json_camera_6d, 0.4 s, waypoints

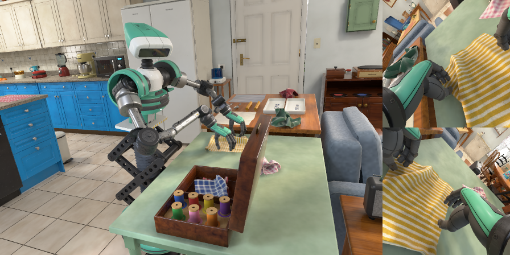R 173 100 1364, 10 95 31, 96 -1 -28, 48, tips 15 15 124, 21 78 125, 4 79 125, -12 79 122, -28 81 110. L 261 43 1507, 9 94 32, -93 -3 36, 16, tips 15 -31 124, 21 -62 125, 4 -62 125, -12 -63 121, -27 -65 109. Base. Camera 564, -9 -94 -32
{"right": {"position": [0.173, 0.100, 1.364], "rotation": [0.263, -0.326, 0.908, 0.960, -0.006, -0.280], "gripper": 0.048, "thumb": [0.015, 0.015, 0.124], "index": [0.021, 0.078, 0.125], "middle": [0.004, 0.079, 0.125], "ring": [-0.012, 0.079, 0.122], "little": [-0.028, 0.081, 0.110]}, "left": {"position": [0.261, 0.043, 1.507], "rotation": [-0.354, 0.334, -0.874, -0.931, -0.032, 0.364], "gripper": 0.016, "thumb": [0.015, -0.031, 0.124], "index": [0.021, -0.062, 0.125], "middle": [0.004, -0.062, 0.125], "ring": [-0.012, -0.063, 0.121], "little": [-0.027, -0.065, 0.109]}, "base": [0.000, 0.000, 0.000]}

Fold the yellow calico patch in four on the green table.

{"right": {"position": [0.173, 0.104, 1.365], "rotation": [0.263, -0.325, 0.908, 0.961, 0.000, -0.278], "gripper": 0.048, "thumb": [0.015, 0.016, 0.124], "index": [0.021, 0.078, 0.125], "middle": [0.004, 0.079, 0.125], "ring": [-0.012, 0.079, 0.122], "little": [-0.028, 0.082, 0.110]}, "left": {"position": [0.261, 0.049, 1.509], "rotation": [-0.355, 0.332, -0.874, -0.931, -0.040, 0.363], "gripper": 0.016, "thumb": [0.015, -0.031, 0.124], "index": [0.022, -0.062, 0.125], "middle": [0.004, -0.063, 0.125], "ring": [-0.012, -0.062, 0.121], "little": [-0.028, -0.065, 0.109]}, "base": [0.000, 0.000, 0.000]}
